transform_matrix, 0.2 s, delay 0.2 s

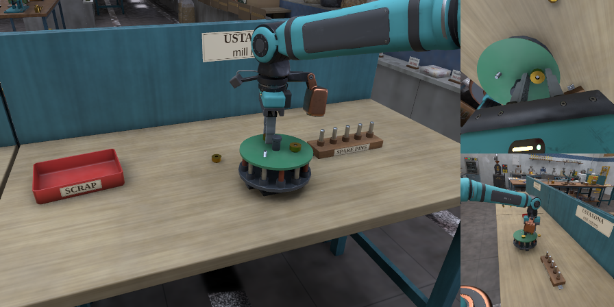R 634 -144 912, 1 0 -100, 63 -77 0, 33. Base. Camera 225 545 1294, 53 -70 -48, -79 -61 0
matrix: 0.775 0.632 0.007 0.634 0.632 -0.775 0.000 -0.144 0.005 0.004 -1.000 0.912; gripper: 0.033
base: 0.000 0.000 0.000

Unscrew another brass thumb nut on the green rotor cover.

matrix: 0.929 0.371 0.000 0.635 0.371 -0.929 0.002 -0.144 0.001 -0.002 -1.000 0.912; gripper: 0.000
